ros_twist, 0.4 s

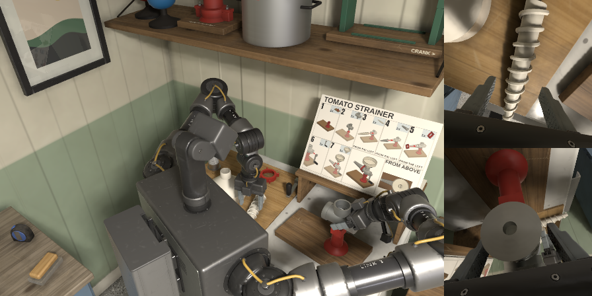R 529 -69 169, -14 69 -71, -98 -19 1, 85. L 381 236 91, 0 0 -100, 54 -84 0, 66. Base. Camera -235 -622 1076, 42 71 -56, 84 -54 -6

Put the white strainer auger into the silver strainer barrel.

right_twist: {linear: {x: 0.000, y: 0.000, z: 0.000}, angular: {x: 0.00, y: 0.00, z: 0.00}}
right_gripper: {position: 0.085}
left_twist: {linear: {x: 0.003, y: 0.001, z: -0.051}, angular: {x: 0.02, y: 0.03, z: -0.02}}
left_gripper: {position: 0.066}
cmd_vel: {linear: {x: 0.000, y: 0.000}, angular: {z: 0.000}}
